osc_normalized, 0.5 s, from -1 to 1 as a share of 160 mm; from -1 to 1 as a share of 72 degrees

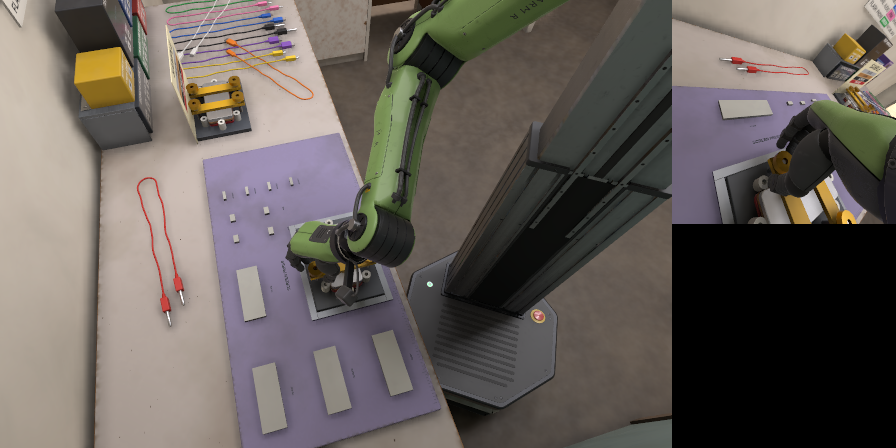R 271 -456 70, 0 1 -100, -24 -97 -1, 36, tips 15 21 124, 24 72 125, 6 72 126, -10 40 66. Base. Camera 542 -332 728, -49 -15 -86, -31 95 1

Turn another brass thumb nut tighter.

[-0.013, 0.004, 0.027, 0.010, -0.001, 0.339, 0.25, 0.000, 0.000, 0.000, 0.000, 0.000, 0.000, 0.000, 0.000, 0.000, 0.000, 0.000, 0.000, 0.000, 0.000, 0.000]
